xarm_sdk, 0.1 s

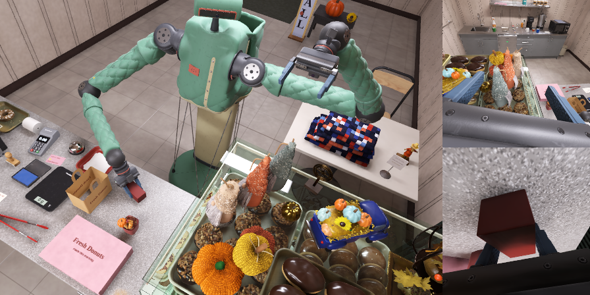R 684 -52 22, 14 55 -82, -97 24 0, 51. L 523 499 840, 93 -13 -35, -19 -97 -16, 110. Camera 1230 536 1313, -62 -20 -76, -45 89 12
right.set_servo_cartesian([683.8, -51.6, 22.5, -180.0, 34.8, -104.1])
right.set_gripper_position(398)
left.set_servo_cartesian([522.6, 499.1, 840.2, -155.8, -67.1, -33.7])
left.set_gripper_position(850)

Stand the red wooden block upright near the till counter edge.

right.set_servo_cartesian([682.2, -49.9, 44.4, -178.6, 33.8, -102.0])
right.set_gripper_position(323)
left.set_servo_cartesian([522.9, 499.0, 840.2, -155.6, -67.2, -33.8])
